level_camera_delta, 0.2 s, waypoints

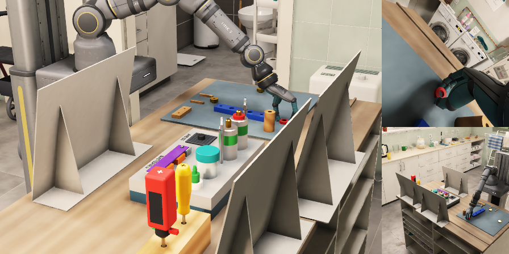R 276 669 1629, 0 100 0, 89 0 -46, 23, tips 13 21 105, 20 56 106, 5 57 105. Base. Camera 689, -1 39 92, 100 1 0

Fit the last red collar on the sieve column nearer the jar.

R499475496500500500485t502516495i499491498m500491497 B500500500
